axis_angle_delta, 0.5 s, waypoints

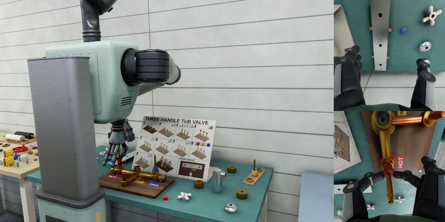R 310 117 90, -4 0 -100, -100 0 4, 18, tips 0 -20 129, 23 78 145, 0 15 130, -23 86 142. L 537 269 135, 1 0 -100, 8 100 0, 126, tips 0 76 145, 23 -73 146, 0 -74 147, -23 -75 147. Base. Camera -732 -697 545, 88 45 -17, 45 -89 -4

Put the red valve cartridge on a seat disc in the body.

right position: 0.2 0.0 -0.7; rotation: -0.52 0.85 -0.01 0.8; gripper: 0.3; thumb: 0.0 0.4 -0.2; index: 0.0 0.0 0.0; middle: 0.0 -0.8 -0.4; ring: 0.0 0.3 -0.2
left position: 0.0 0.0 0.0; rotation: 0.99 0.14 -0.02 0.1; thumb: 0.0 -0.1 0.1; index: 0.0 0.0 0.0; middle: 0.0 0.0 0.1; ring: 0.0 0.0 0.0
base: 0.0 0.0 0.0
